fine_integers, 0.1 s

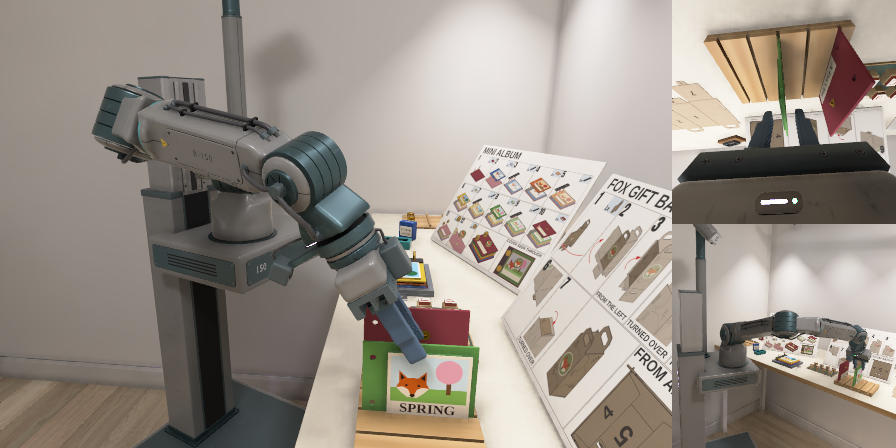R 632 -344 114, 48 23 -85, -42 91 1, 30. Base. Camera 791 -773 370, -50 83 -26, 86 52 0
63187,-34427,11429,-5505,25327,1704,3038,0,0,0

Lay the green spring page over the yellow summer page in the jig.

63191,-34437,10016,-5506,25327,1687,3038,6,0,1
